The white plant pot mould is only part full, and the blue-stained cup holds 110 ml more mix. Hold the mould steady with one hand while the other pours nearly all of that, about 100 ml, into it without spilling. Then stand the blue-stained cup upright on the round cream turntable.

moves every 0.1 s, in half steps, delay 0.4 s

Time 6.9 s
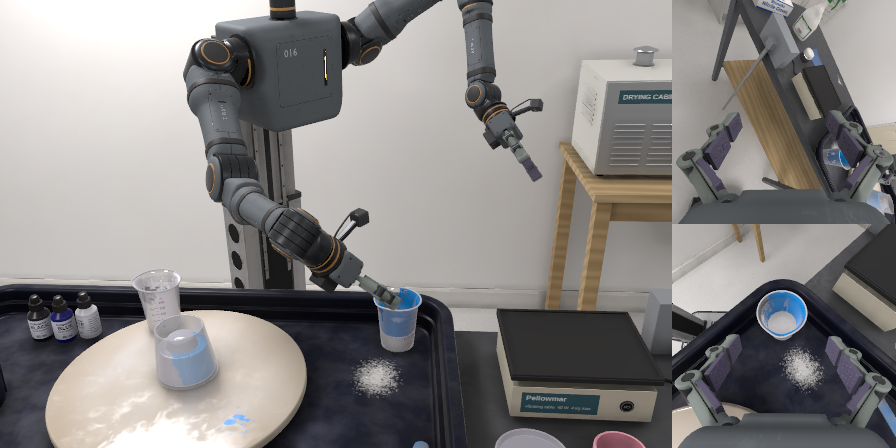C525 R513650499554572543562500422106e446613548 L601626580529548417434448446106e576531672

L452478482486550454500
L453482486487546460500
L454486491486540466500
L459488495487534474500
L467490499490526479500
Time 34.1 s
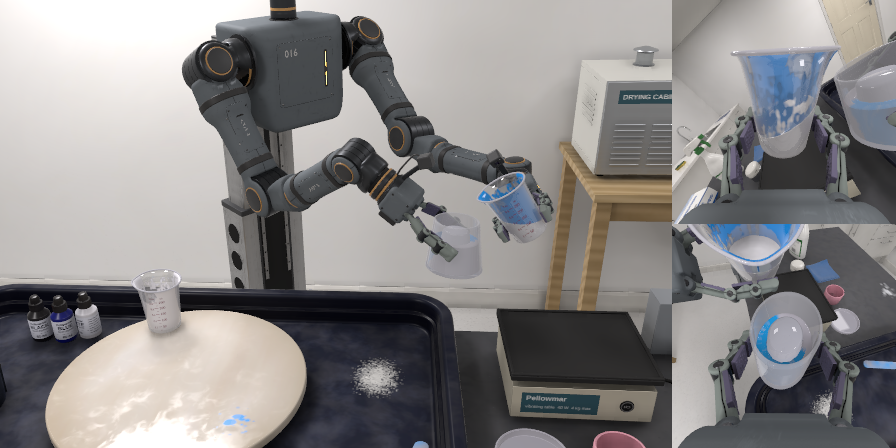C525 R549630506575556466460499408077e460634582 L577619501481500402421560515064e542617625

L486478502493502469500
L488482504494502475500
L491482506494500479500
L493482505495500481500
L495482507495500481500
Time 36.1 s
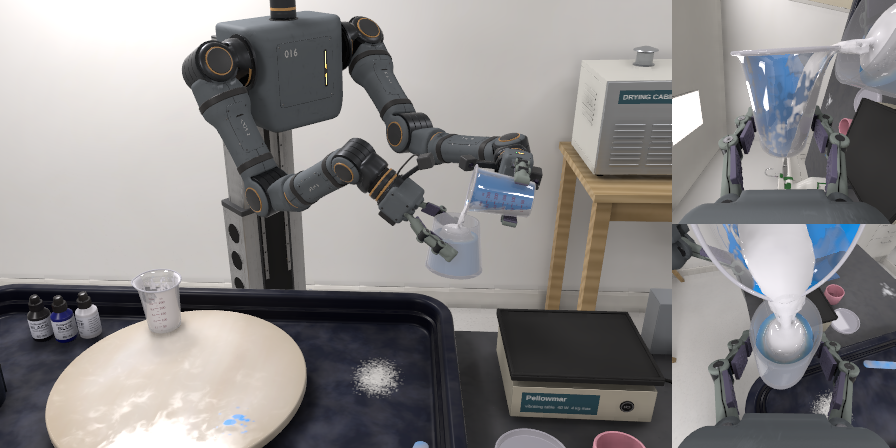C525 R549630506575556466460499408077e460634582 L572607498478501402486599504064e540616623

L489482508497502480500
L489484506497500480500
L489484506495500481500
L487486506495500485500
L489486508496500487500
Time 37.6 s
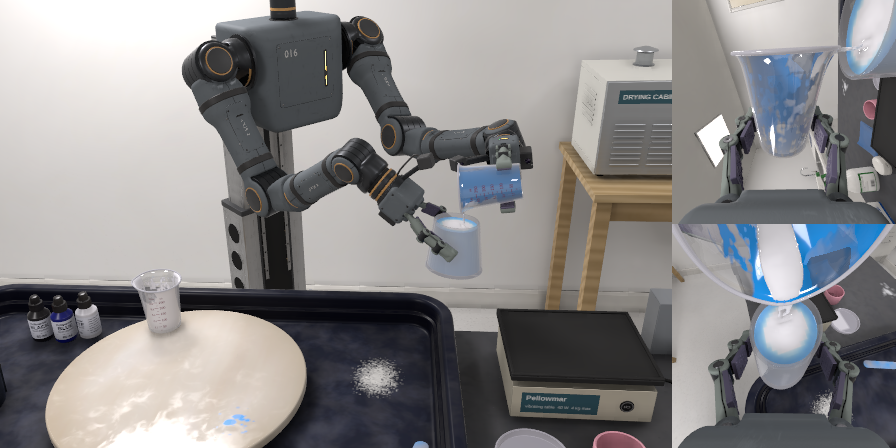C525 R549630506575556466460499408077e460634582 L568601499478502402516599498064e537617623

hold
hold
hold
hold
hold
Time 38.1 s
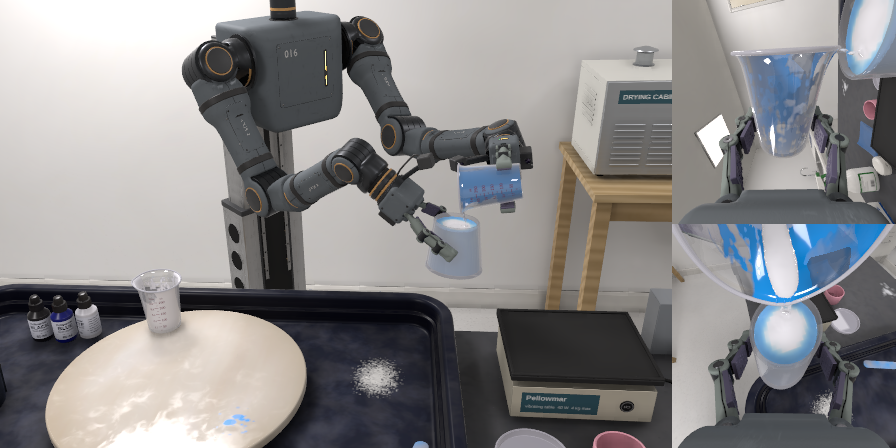C525 R549630506575556466460499408077e460634582 L568601499478502402515599498064e537617622

hold
hold
hold
hold
hold
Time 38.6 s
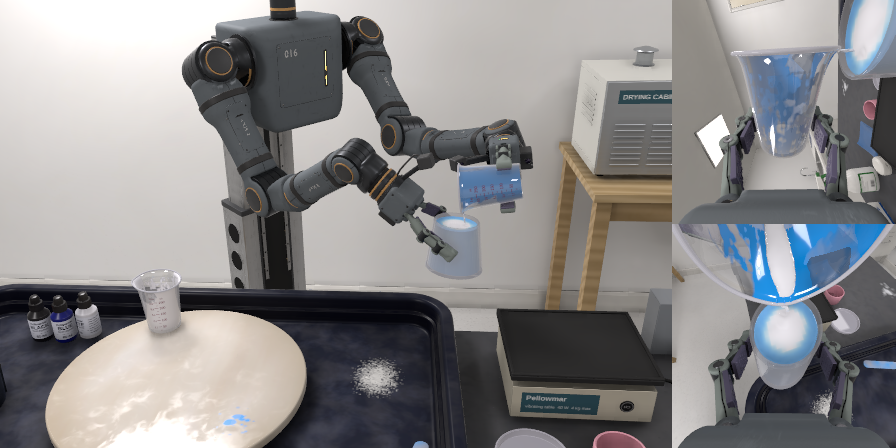C525 R549630506575556466460499408077e460634582 L568601499478502402515599498064e537617623

hold
hold
hold
hold
hold
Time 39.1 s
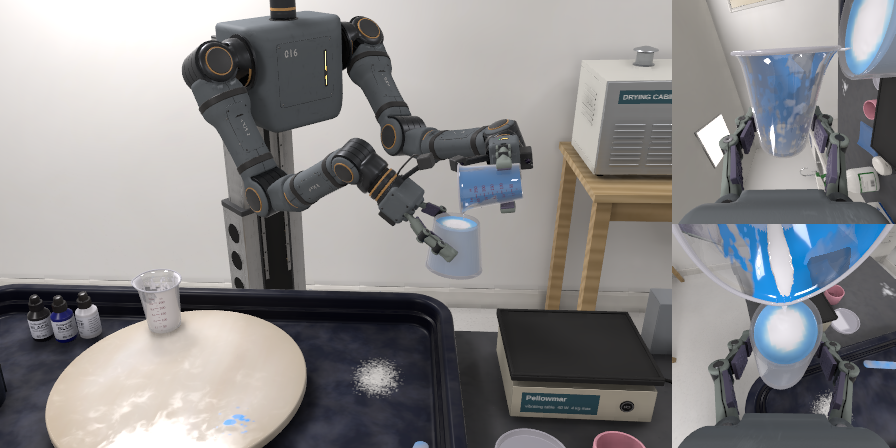C525 R549630506575556466460499408077e460634582 L568601499478502402515599498064e537617623

hold
L501498504500500502500
L503502504501500508500
L507508503503500516500
L509512505504500526500
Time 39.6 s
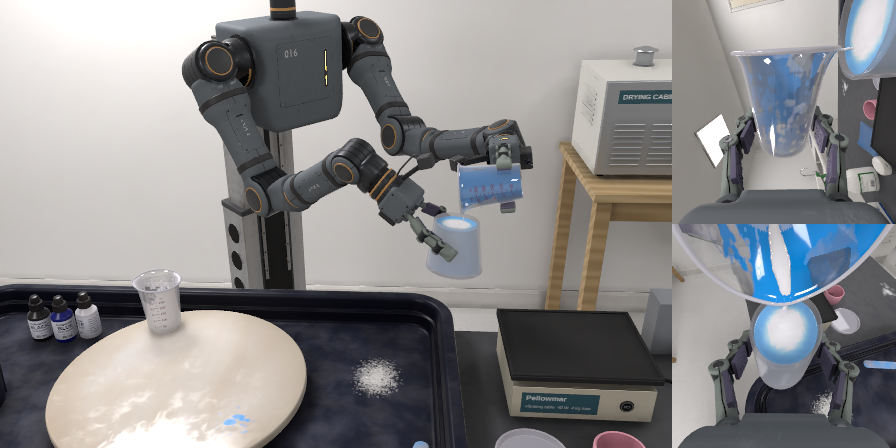C525 R549630506575556466460499408077e460634582 L568601499478502402515599498064e537617623

L513518504506500534500
L515520504509500539500
L514522502509500541500
L512522502509500541500
L511522502509500541500
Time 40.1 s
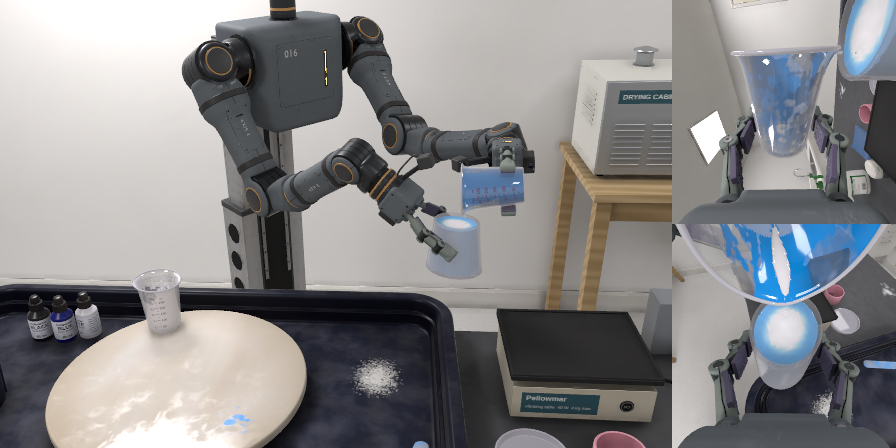C525 R549630506575556466460499408077e460634582 L569604499478501403502600501064e538617623

L509522503509500541500
L507520505509498541500
L505520505509498541500
L505518505509498541500
L505518507507500541500
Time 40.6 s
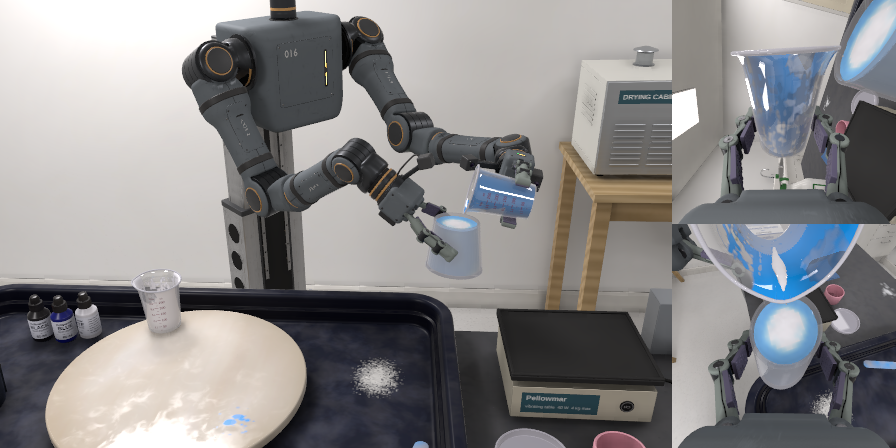C525 R549630506575556466460499408077e460634582 L573610498477501403470595508064e541615623

L508518511507498541500
L509518515507498543500
L509518519509496543500
L510516523507496541500
L509518527507494541500
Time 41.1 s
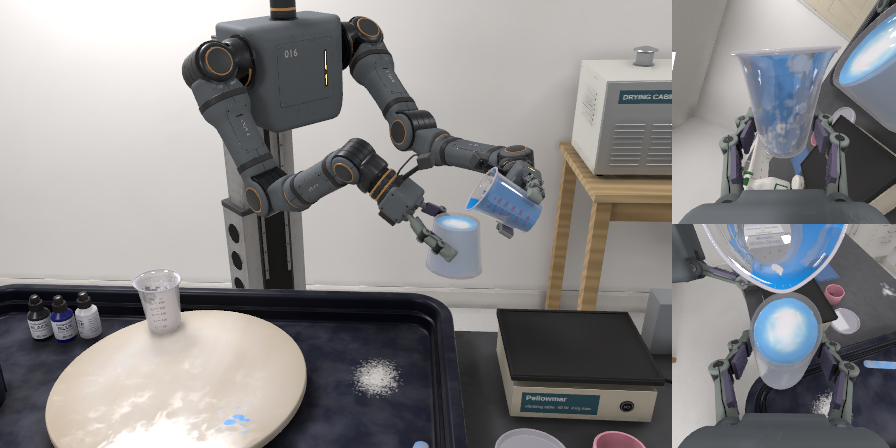C525 R549630506575556466460499408077e460634582 L575614498478500402445582513064e543614623

L507518529507492541500
L503518532507492541500
L502520534505492542500
L500522536505492540500
L498520539503490542500
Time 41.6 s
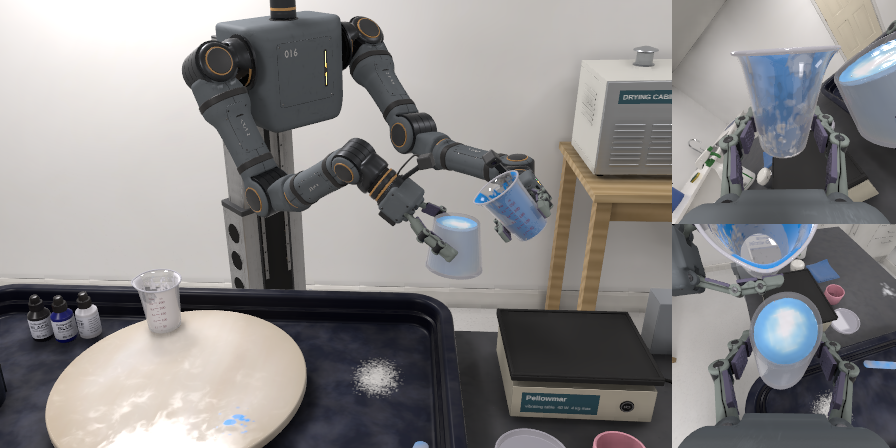C525 R549630506575556466460499408077e460634582 L578620502482499402419556515064e542619626

L497520541503490540500
L495520541503490540500
L494516539502490536500
L493512534501492532500
L494508527500494524500
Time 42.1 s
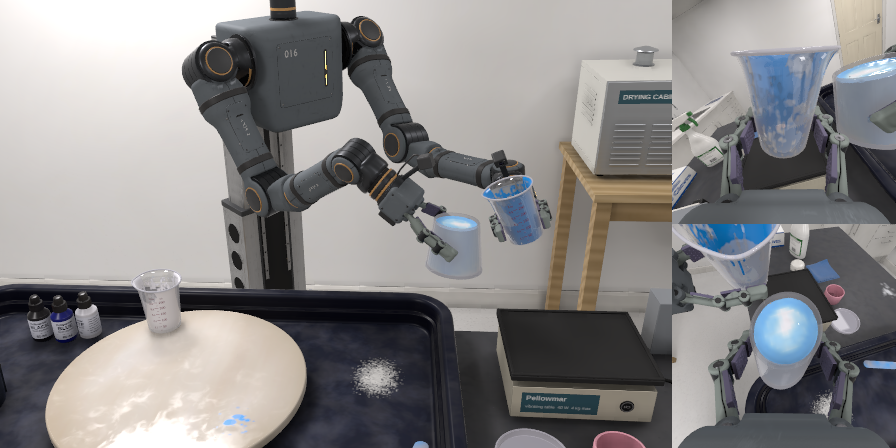C525 R549630506575556466460499408077e460634582 L578625508488499401405530511064e537627633

L495504519499496516500
L496500513500498510500
L497498507
hold
hold
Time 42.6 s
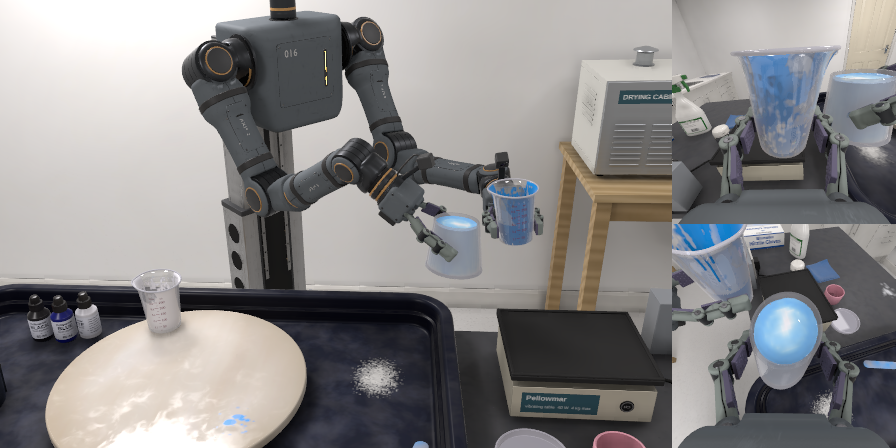C525 R549630506575556466460499408077e460634582 L578629515495498400400506505064e532633639

hold
hold
hold
hold
hold
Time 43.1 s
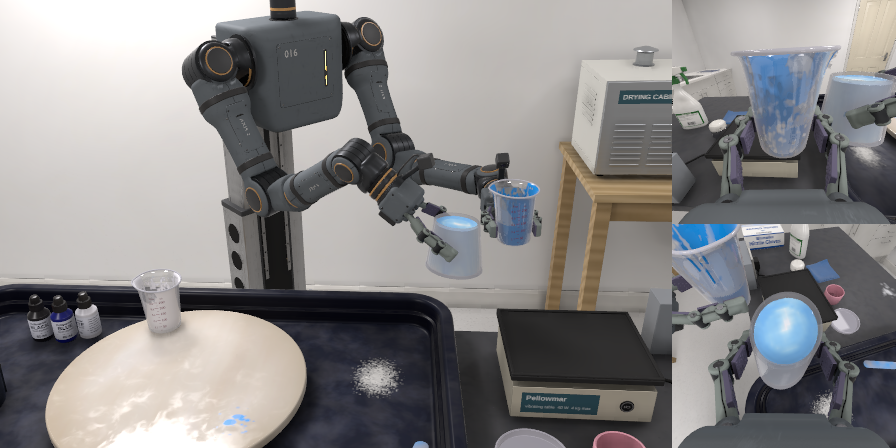C525 R549630506575556466460499408077e460634582 L578629516496498400400502504064e531633639

hold
hold
hold
hold
hold
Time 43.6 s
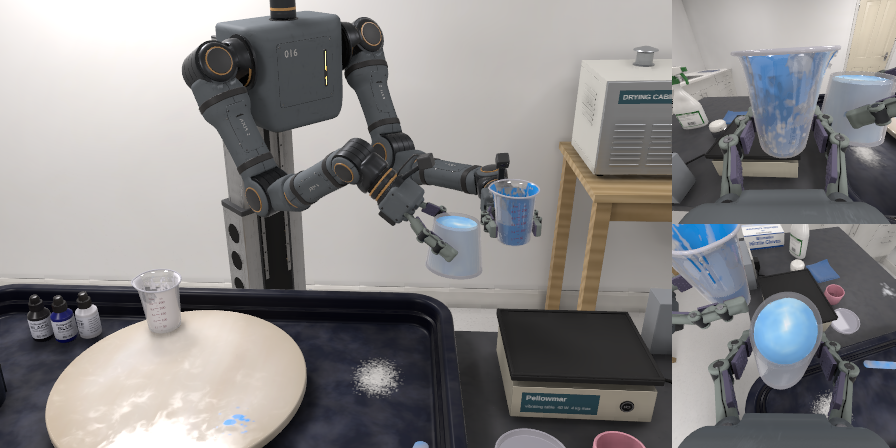C525 R549630506575556466460499408077e460634582 L578629516496498400400503504064e531633639

hold
hold
hold
hold
hold
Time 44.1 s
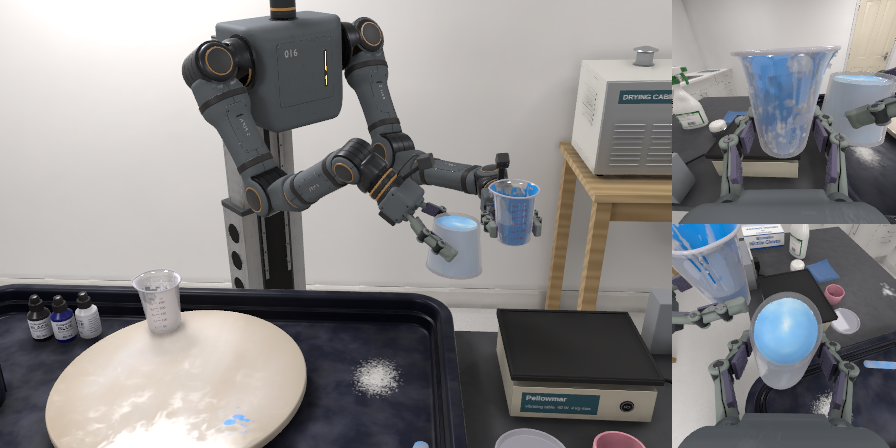C525 R549630506575556466460499408077e460634582 L578629516496498400400503504064e531633639

hold
hold
hold
hold
hold
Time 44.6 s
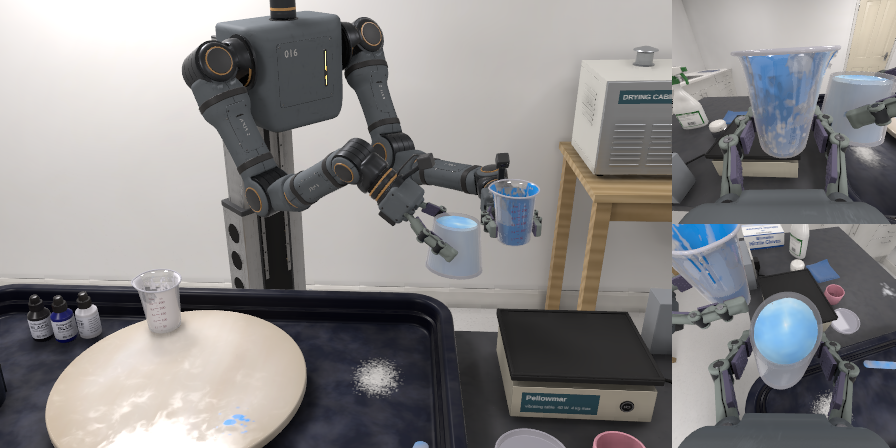C525 R549630506575556466460499408077e460634582 L578629516496498400400503504064e531633639

hold
hold
hold
hold
R492494501500502498500
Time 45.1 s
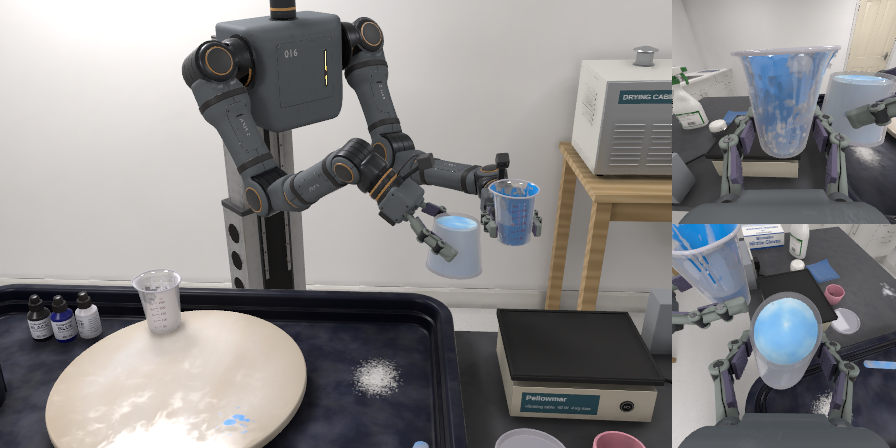C525 R549630506575556466460499408077e460634582 L578629516496498400400503504064e531633639

R484496501502506498500
R473500496502510498500
R465502496500514500500
R454506491500520500500
R443508489500524500500
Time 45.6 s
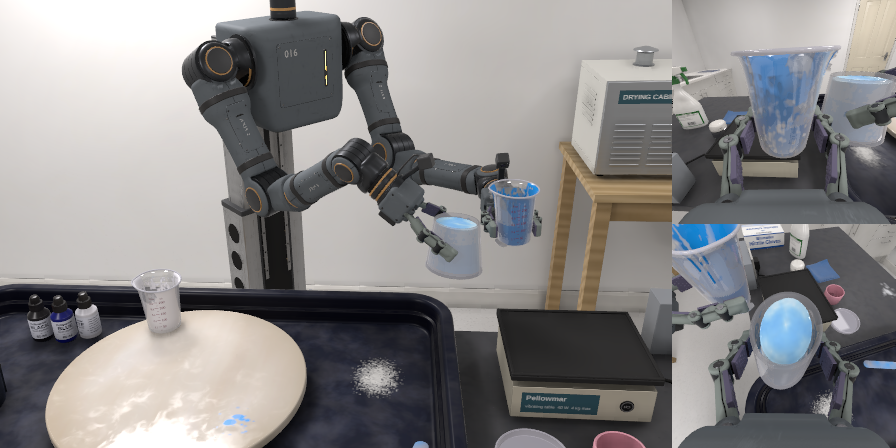C525 R549630505575556466459499409077e459635582 L578629516496498400400502504064e531633639

R432516483500528498500
R424518480500532498500
R413524476500536500500
R405524475500538500500
R400526474500540500500
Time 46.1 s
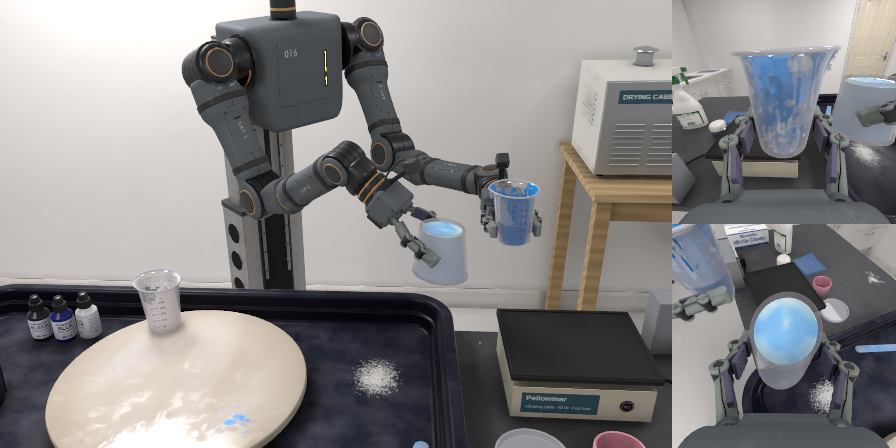C525 R540633503570556457447500415077e453638585 L578629516495498400400503504064e532633639

R400524472498540500500
R398524472498542500500
R398522472498542500500
R398522472500542500500
R398518472500540502500
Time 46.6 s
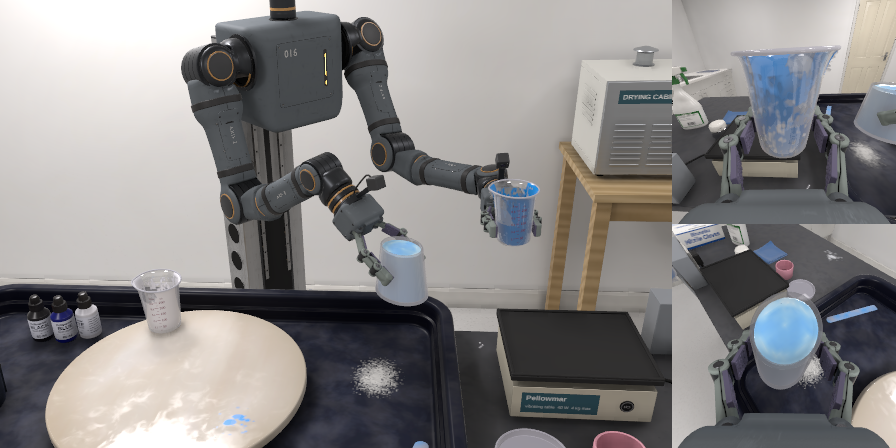C525 R521639497556556440426501432077e440643589 L578629516495498400400503505064e532633639

R396518475500542502500
R394516475498542502500
R395516477498544500500
R395514479498544500500
R393514481498546502500
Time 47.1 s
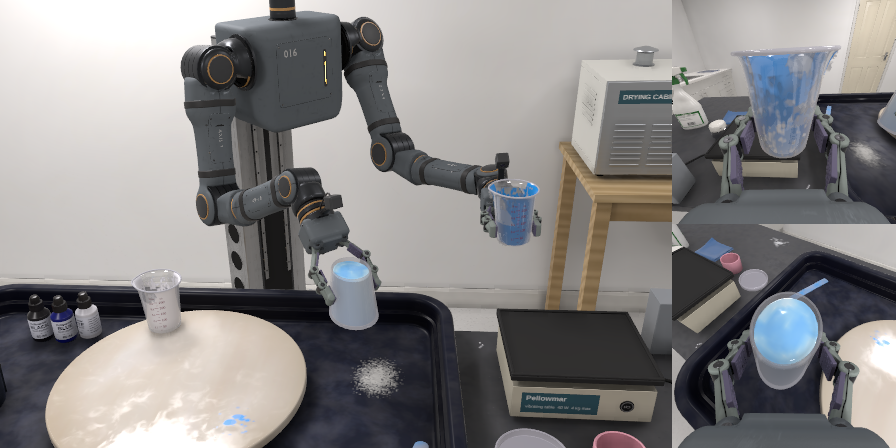C525 R499645490535557426409501458077e426643589 L577629516495498400400503504064e532633639

R393512481498546502500
R394512483498546502500
R394512485498546502500
R392512488498546502500
R393514490500546502500
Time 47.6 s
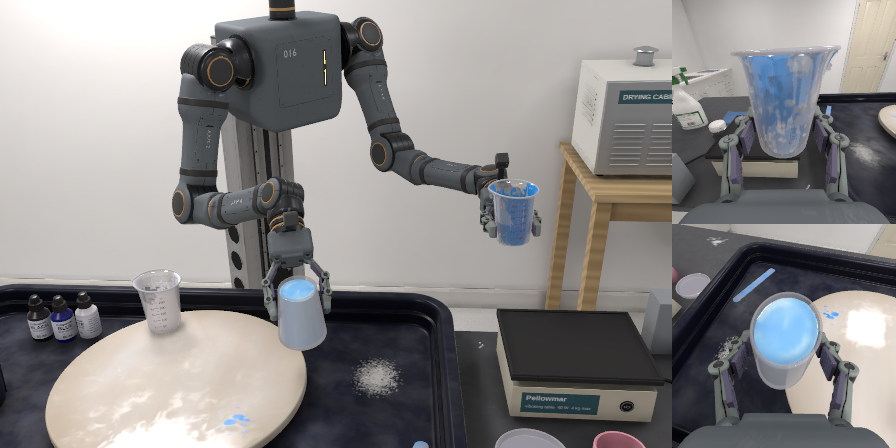C525 R476650485509557418401501489077e415641586 L577629516495498400400503504064e532633639

R397516493500544502500
R404518496500540502500
R415518498498536502500
R423518501498530502500
R434518503498526502500
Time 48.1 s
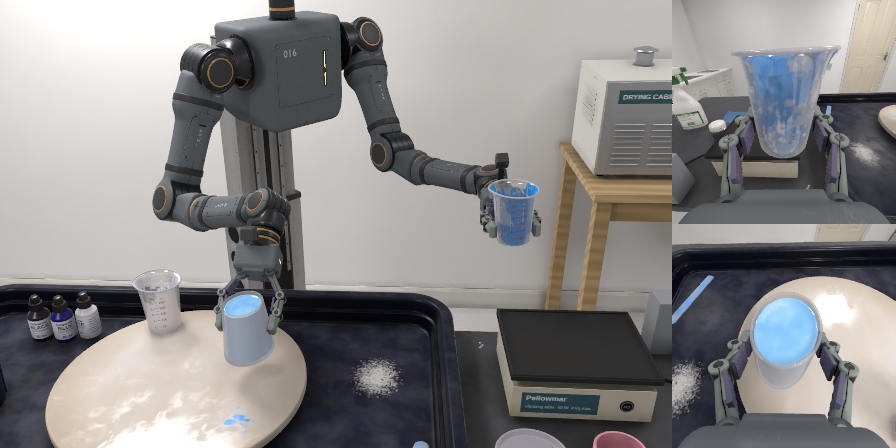C525 R451655480479557421404501526077e406637582 L577629516496498400400503504064e532633639

R442518506498522502500
R454514506498516500500
R467512508498510500500
R479508508500506500500
R487506508
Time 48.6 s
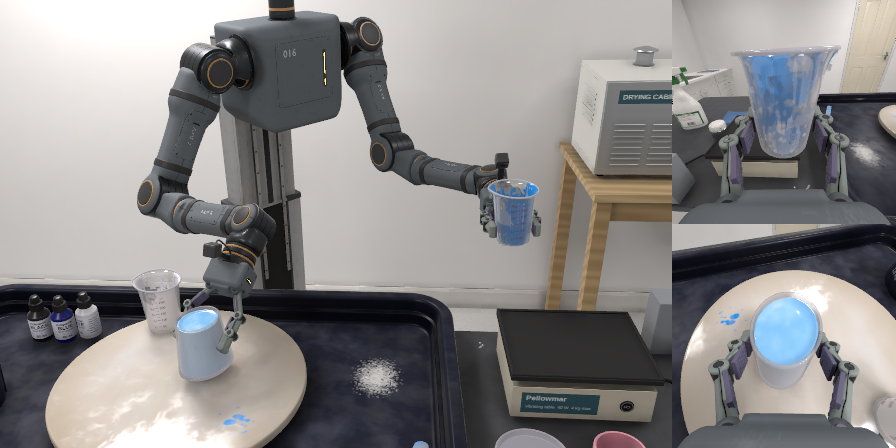C525 R436661479463557427411500546077e400634580 L577629516496498400400503504064e532633639

R493502507
hold
hold
R499498506500502500500
hold
